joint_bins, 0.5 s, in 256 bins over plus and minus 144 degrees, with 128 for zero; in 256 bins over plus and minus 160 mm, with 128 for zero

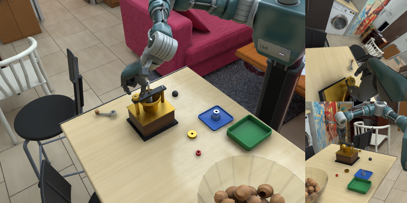R joints 110 33 -108 87 73 -99 111, 622 -190 184, 0 0 -100, 47 -88 0, 18, tips 15 24 124, 15 70 125, 6 44 75, -10 40 66, -22 39 60. Torso joints 679. Camera 1013 424 796, -45 -59 -67, -76 65 -7

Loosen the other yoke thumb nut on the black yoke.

127 128 128 128 127 129 129 36 128 132 128 128 125 128 128 128 128 128 128 128 128 128 128 128
